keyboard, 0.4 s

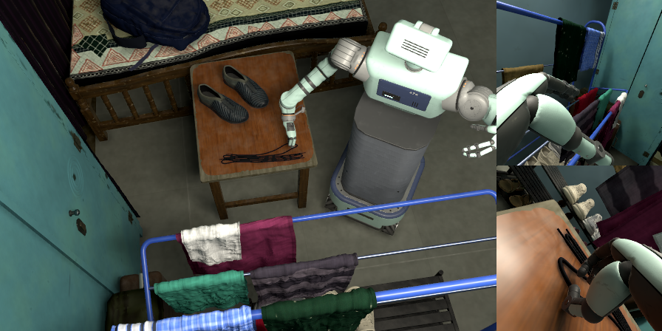R 59 2023 1177, -14 96 -24, 16 -22 -96, 7, tips 14 25 90, 15 53 92, 5 36 63. L 548 1280 744, -81 49 32, 44 14 89, 81, tips 13 10 103, 18 -89 104, 3 -89 105. Camera 2578, -6 88 47, 100 7 0

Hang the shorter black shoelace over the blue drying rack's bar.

R> r6 s1 i3 q3 j4
